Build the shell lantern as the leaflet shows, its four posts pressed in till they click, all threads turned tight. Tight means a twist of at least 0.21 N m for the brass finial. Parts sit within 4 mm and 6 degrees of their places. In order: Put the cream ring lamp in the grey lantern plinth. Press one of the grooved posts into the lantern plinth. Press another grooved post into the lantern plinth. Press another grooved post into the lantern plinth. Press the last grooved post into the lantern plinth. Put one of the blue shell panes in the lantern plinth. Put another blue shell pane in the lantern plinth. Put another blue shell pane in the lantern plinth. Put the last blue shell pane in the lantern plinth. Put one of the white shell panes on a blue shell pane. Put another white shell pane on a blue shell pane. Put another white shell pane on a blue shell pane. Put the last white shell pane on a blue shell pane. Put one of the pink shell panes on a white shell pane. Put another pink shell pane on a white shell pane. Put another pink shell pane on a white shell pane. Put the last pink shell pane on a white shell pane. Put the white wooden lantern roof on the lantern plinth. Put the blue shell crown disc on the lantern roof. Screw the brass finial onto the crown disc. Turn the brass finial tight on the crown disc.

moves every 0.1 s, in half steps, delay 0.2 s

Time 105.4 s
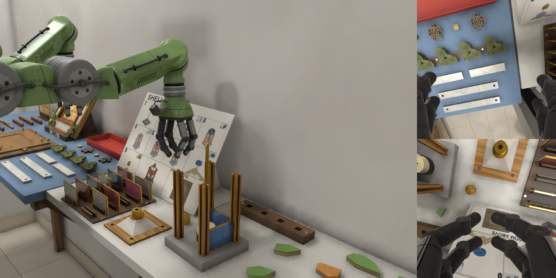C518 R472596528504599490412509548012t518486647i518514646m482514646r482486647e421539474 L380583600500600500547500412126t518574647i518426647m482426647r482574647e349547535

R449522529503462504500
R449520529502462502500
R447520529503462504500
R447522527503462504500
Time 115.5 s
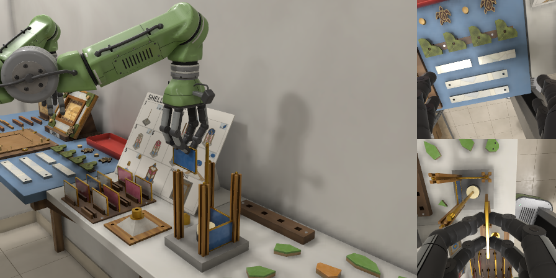C518 R487573471499600501424500435000t518493646i518509646m482509646r482493647e416530449 L366583601500600500547500412126t518574647i518426647m482426647r482574647e335548536

R506512487
R499514496
hold
R496504499
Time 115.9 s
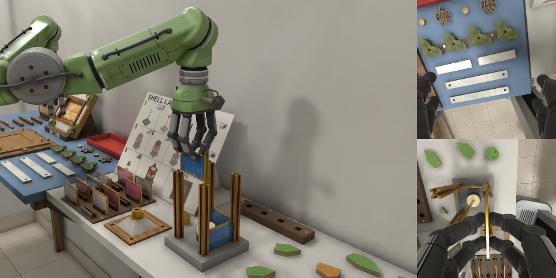C518 R489575469499600500424500435000t518493646i518509646m482509646r482493646e417531448 L366583601500600500547500412126t518574647i518426647m482426647r482574647e335548536

R500502498
hold
hold
R496502499498502500500
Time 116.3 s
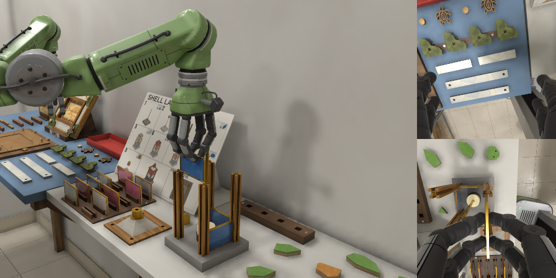C518 R489576469500600500424500435000t518493646i518509646m482509646r482493646e417532448 L366583601500600500547500412126t518574647i518426647m482426647r482574647e335548536

R492504499
R492506499
R496508499
R498510498
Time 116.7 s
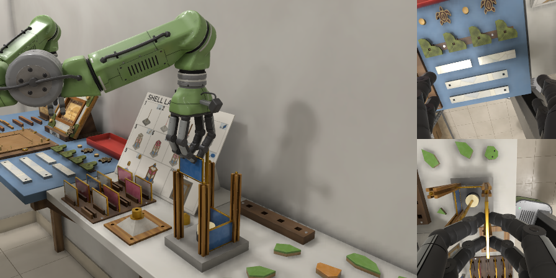C518 R488577469499600499423499436000t518493646i518509646m482509646r482493646e416532448 L366583601500600500547500412126t518574647i518426647m482426647r482574647e335548536

R498512498
hold
hold
hold
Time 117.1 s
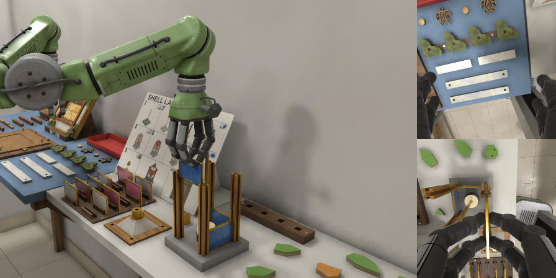C518 R488579469499600499423499436000t518493646i518509646m482509646r482493646e416534448 L366583601500600500547500412126t518574647i518426647m482426647r482574647e335548536

R498500498
R498504498
R498524498500500498500
R498548498502500498500
R498572498507500493500e479546491 Le500498502
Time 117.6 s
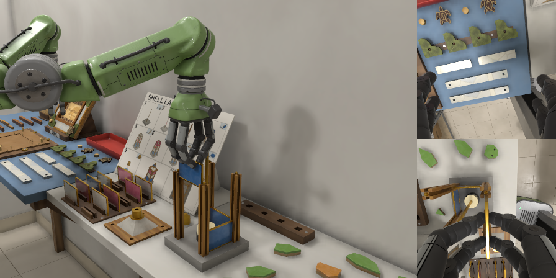C518 R488580469500600499423499436000t518493646i518509646m482509646r482493646e416535448 L366583601500600500547500412126t518574647i518426647m482426647r482574647e335548536

R497582496512500486500
R495588497516500482500t500508497
R494588497515500480500
R494584497512500484500
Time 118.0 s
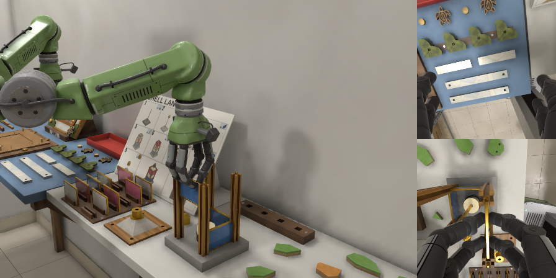C518 R488598469508599507424510436000t518493647i518509646m482509646r482493647e409547445 L366583601500600500547500412126t518574647i518426647m482426647r482574647e335548536

R496578499509500489500
R500562498505500493500
R500546498
R500532498502500498500
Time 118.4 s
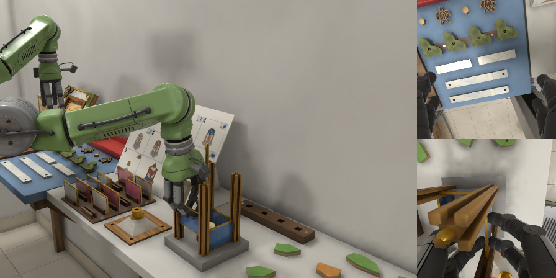C518 R488613469515598513425520437000t518493647i518509646m482509646r482493647e403556443 L366583601500600500547500412126t518574647i518426647m482426647r482574647e335548536

R498522498
R498510498
hold
hold
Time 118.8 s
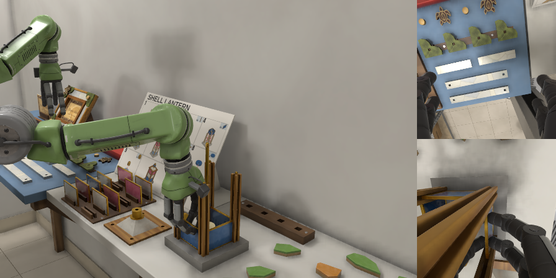C518 R488619469516598514425521437000t518493647i518508646m482508646r482493647e402558443 L366583601500600500547500412126t518574647i518426647m482426647r482574647e335548536

hold
Rt500507496i500491496m500491496r500510495
Rt500502499i500497499m500497499r500503499
Rt500499500i500501500m500501500r500499500
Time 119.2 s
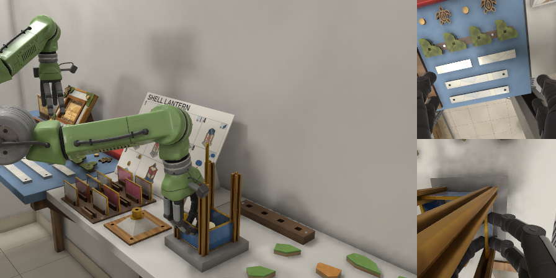C518 R488619469517598514425522437000t518493647i518508646m482508645r482493647e402558443 L366583601500600500547500412126t518574647i518426647m482426647r482574647e335548536

Rt500499500r500499500
Rt500499500i500502500m500502500r500499500
Rt500498500i500502500m500502500r500498500
Rt500494499i500506500m500506500r500494499
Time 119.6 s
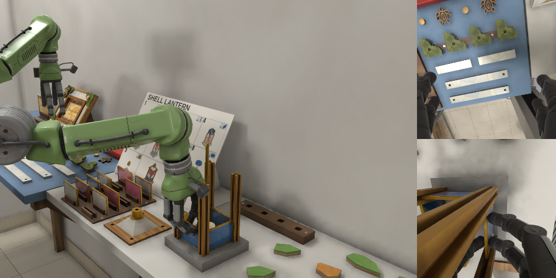C518 R488619469516598514425521437004t518491647i518510646m482510646r482491647e402558443 L366583601500600500547500412126t518574647i518426647m482426647r482574647e335548536

Rr500495499
Rt500497500i500502501m500503501
Rm500500501r500499500
R498494498
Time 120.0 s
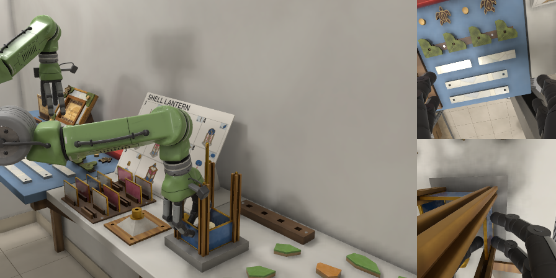C518 R488619469516598514425521437014t518485646i518515646m482515646r482486646e402558443 L366583601500600500547500412126t518574647i518426647m482426647r482574647e335548536

R495474497
R495450497
R495428497
R497416496
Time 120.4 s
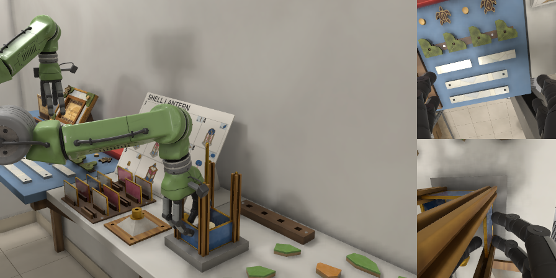C518 R487616468517598514425522437013t518485647i518514647m482515647r482486646e402557442 L366583601500600500547500412126t518574647i518426647m482426647r482574647e335548536

R498402498
R498396500
R496404503
R495420505
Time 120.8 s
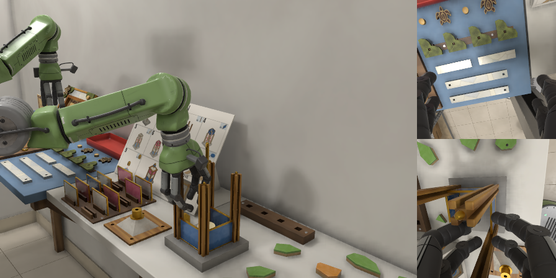C518 R487595468517598514425522437013t518485647i518514647m482514647r482486646e403551443 L366583601500600500547500412126t518574647i518426647m482426647r482574647e335548536

R489442510
R484462514498500502500
R477478521
R470488530498500502500
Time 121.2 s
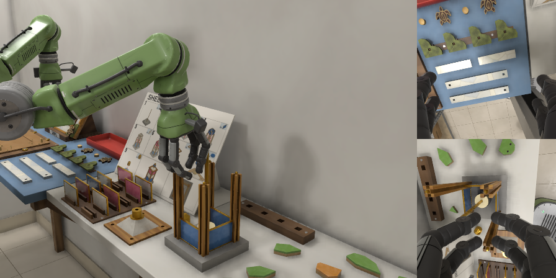C518 R486582470517598514425522437013t518485647i518514647m482514647r482486646e404545444 L366583601500600500547500412126t518574647i518426647m482426647r482574647e335548536

R456504544499500504500
R441520556497498505500
R432532566497498505500e463508511
R427536572497498505500e465510511
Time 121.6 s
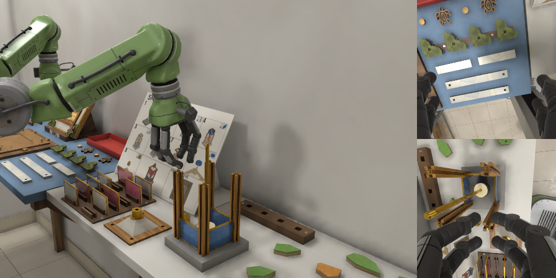C518 R478582477515598512425519437013t518485647i518514647m482514647r482486646e399546446 L366583601500600500547500412126t518574647i518426647m482426647r482574647e335548536

R426538577497498505500
R425540575497498506500
R425540575497498506500
R425540575
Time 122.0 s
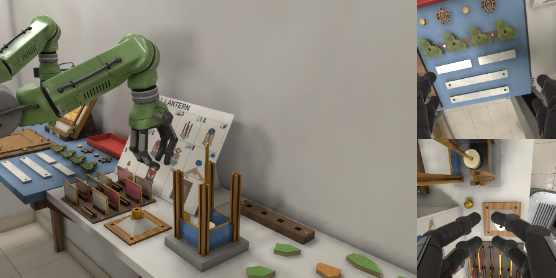C518 R463589493512599509425514435013t518485647i518514647m482514647r482486646e393549448 L366583601500600500547500412126t518574647i518426647m482426647r482574647e335548536

R427538574499500504500
R427536572497498506500
R425538573497498506500
R425538575499498506500
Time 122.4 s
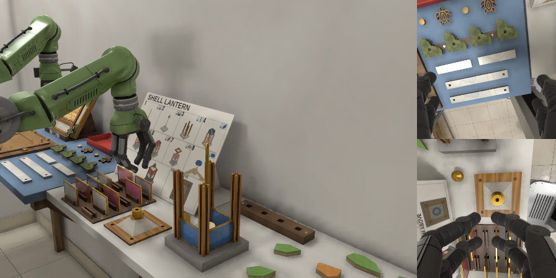C518 R447598509508599506425510435013t518485647i518514647m482514647r482486646e390552452 L366583601500600500547500412126t518574647i518426647m482426647r482574647e335548536

R425538575499498506500
R427538574499498506500
R427538574497500505500
R427536572499500504500
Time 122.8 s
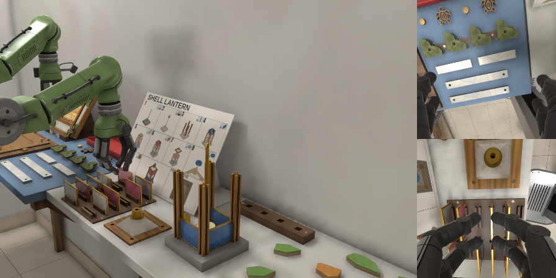C518 R431606525504600503426505433013t518485647i518514647m482514647r482486646e389555459 L366583601500600500547500412126t518574647i518426647m482426647r482574647e335548536

R433534568499498504500
R441532558499498506500
R457530542
R475530524
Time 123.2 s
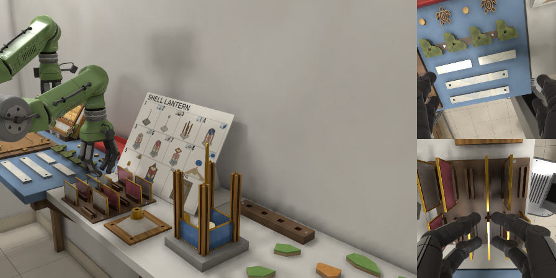C518 R415615542501600500426500433013t518485647i518514647m482514647r482486646e388556470 L366583602500600500547500412126t518574647i518426647m482426647r482574647e335548536

R491532509
R496532501
R500520498
R499508496
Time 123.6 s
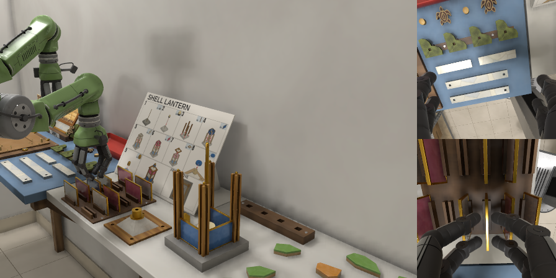C518 R412621545500600500426500433013t518485647i518514647m482514647r482486646e387558472 L366583602500600500547500412126t518574647i518426647m482426647r482574647e335548536

R500500498500500500500
hold
R500498498
hold
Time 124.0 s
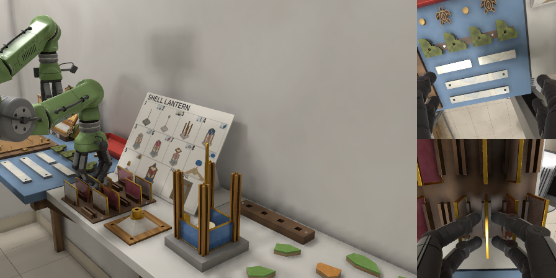C518 R412623546500600500426500433013t518485647i518514647m482514647r482486646e388558472 L366583601500600500547500412126t518574647i518426647m482426647r482574647e335548536

hold
R499498496
R501498494
hold
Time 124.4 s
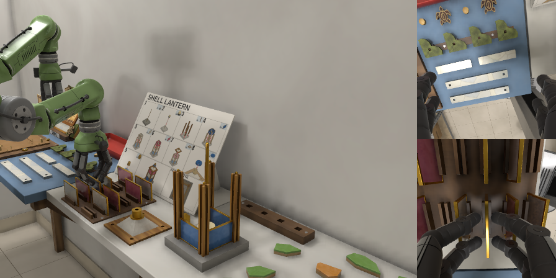C518 R412623545500600500426500433013t518485647i518514647m482514647r482486646e388558472 L366583601500600500547500412126t518574647i518426647m482426647r482574647e335548536

hold
hold
hold
hold
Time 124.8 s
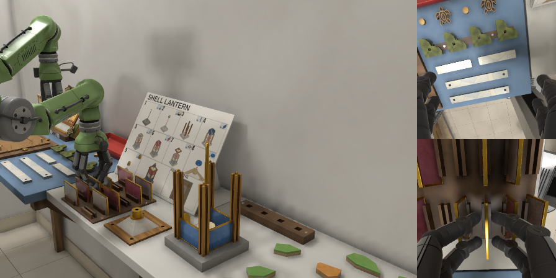C518 R412623545500600500426500433013t518485647i518514647m482514647r482486646e388558472 L366583601500600500547500412126t518574647i518426647m482426647r482574647e335548536

Rt500503500i500497500m500498500r500501501
Rt500506500i500494500m500495500r500504501
Rt500506500m500495500r500505500
Rt500506500i500494500m500495500r500506500
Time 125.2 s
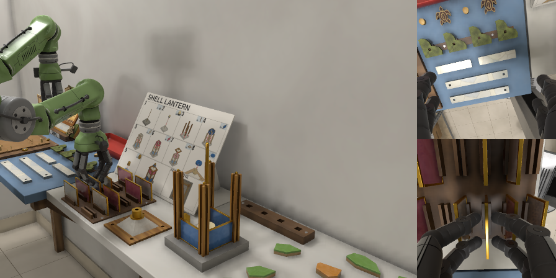C518 R412623545500600500426500433010t518487647i518513647m482514647r482486647e388558472 L366583601500600500547500412126t518574647i518426647m482426647r482574647e335548536

R498496498t500506500i500494500m500495500r500506500
R498472498500502500500t500501499i500499499m500495500r500506500
R500444498500506500500t500505497i500493496m500495497r500505497
R500422498500516500500t500508496i500487494m500490495r500509495
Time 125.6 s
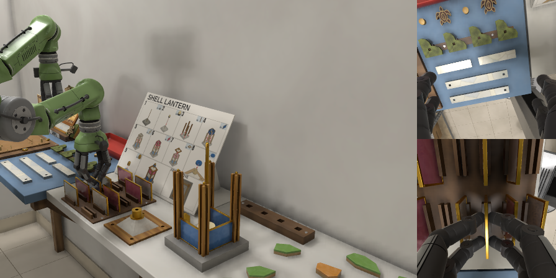C518 R412621545500600500426500433002t518492648i518509648m482509648r482492648e387558472 L366583601500600500547500412126t518574647i518426647m482426647r482574647e335548536

R501414496500528500500t500511495i500484493m500486493r500513493e502468502
R512420486500536500500e506468499 Le500500500
R529432476500538500500m500487494
R547450459500536500500
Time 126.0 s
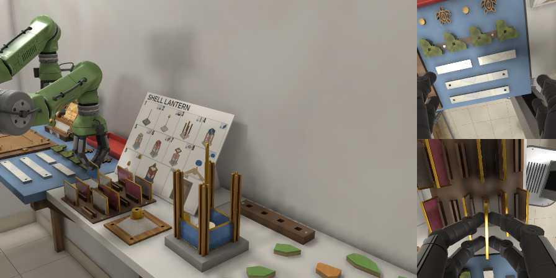C518 R413605544500600501415500447000t518493647i518508647m482508646r482492647e388552471 L366583601500600500547500412126t518574647i518426647m482426647r482574647e335547536

R562462449500536500500
R569472442498538500500
R569472442498538500500
R569472442498536500500
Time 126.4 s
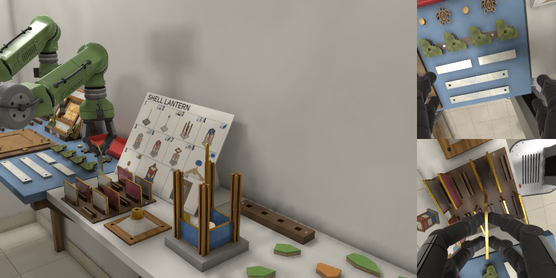C518 R425596535500600501404500472000t518493647i518508647m482508646r482492647e391550467 L366583601500600500547500412126t518574647i518426647m482426647r482574647e335547536

R569474442500536500500
R569474444500536500500
R571472442498536500500
R571472442498536500500
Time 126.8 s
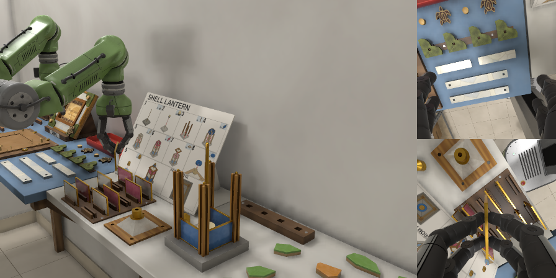C518 R440591523499600501400499499000t518493647i518508647m482508646r482492647e395548463 L366583601500600500547500412126t518574647i518426647m482426647r482574647e335547536

R571472442498538498500
R569472442500538498500
R569472442500536498500
R569474442500536500500
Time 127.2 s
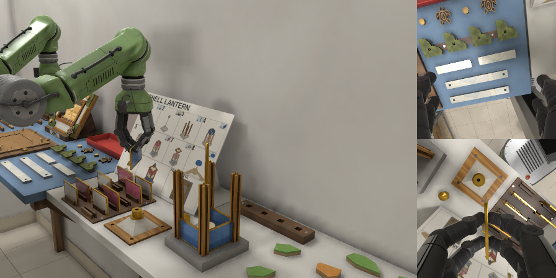C518 R455585512500600501403499526000t518493647i518508647m482508646r482492647e401545461 L366583601500600500547500412126t518574647i518426647m482426647r482574647e335547536

R569472444500536500500
R569472442498536500500
R569472442498536498500
R567472444500536498500
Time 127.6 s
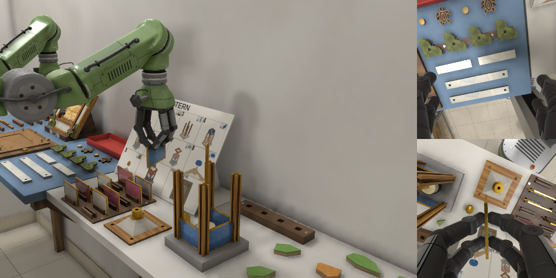C518 R468580501499600501412499547000t518493647i518508647m482508646r482492647e409541459 L366583601500600500547500412126t518574647i518426647m482426647r482574647e335547536

R565474445500536498500
R556476452500530500500
R543482462500524500500
R529490474500516498500
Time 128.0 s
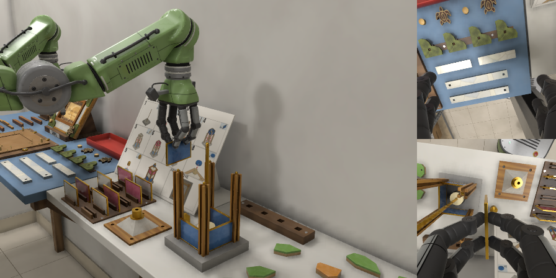C518 R483575490500600501427499569000t518493647i518508647m482508646r482492647e418536457 L366583601500600500547500412126t518574647i518426647m482426647r482574647e335547536

R518500483500510498500
R507508491500506498500
R499514496
R498510498
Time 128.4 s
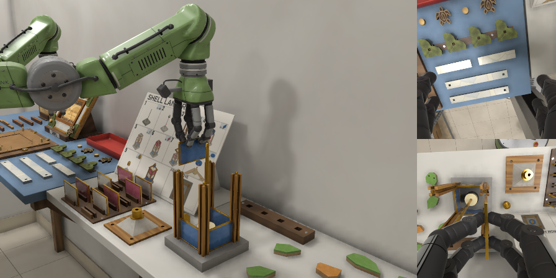C518 R489574485500600501436499577000t518493647i518508647m482508646r482492647e422536456 L366583601500600500547500412126t518574647i518426647m482426647r482574647e335547536

hold
hold
hold
hold
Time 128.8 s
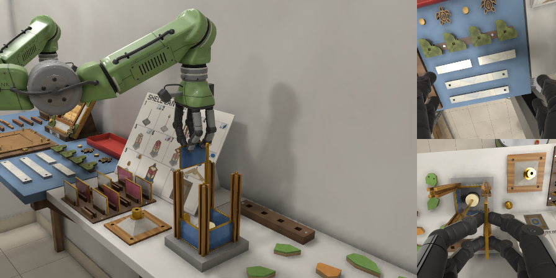C518 R489575485500600501436500577000t518493647i518508647m482508646r482492647e421538456 L366583601500600500547500412126t518574647i518426647m482426647r482574647e335547536

hold
R496498501
hold
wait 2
R498500498
